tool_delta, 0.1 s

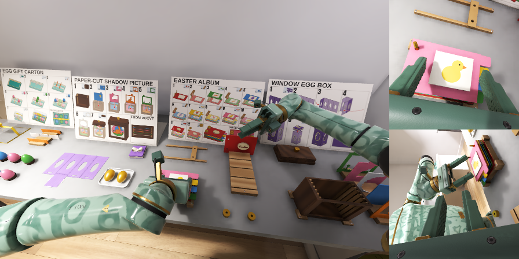R 162 316 376, -88 23 -41, 9 93 34, 24. L -60 423 265, 10 70 71, 99 -2 -13, 78. Base. Head -22 39. Camera 508, 0 63 78, 100 0 0

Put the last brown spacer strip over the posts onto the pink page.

R505513488488497486500 L523502491500500500494 B500500500 E500500
